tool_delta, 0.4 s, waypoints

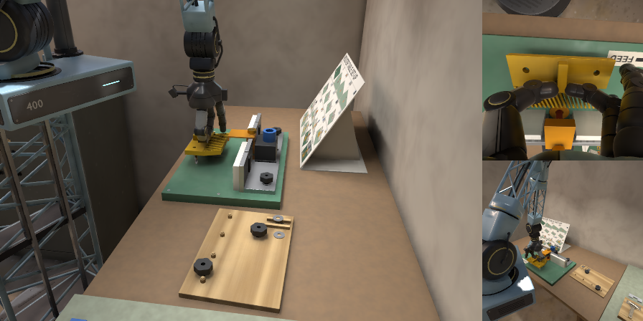R -105 436 1053, -1 100 2, 15 -2 99, 8, tips 0 -18 157, 30 98 175, 0 13 160, -30 95 176. Base. Camera 518, 0 44 90, 100 1 0

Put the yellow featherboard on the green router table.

R498501509498501500492t500510495i500500500m500482490r500501500 B500500500
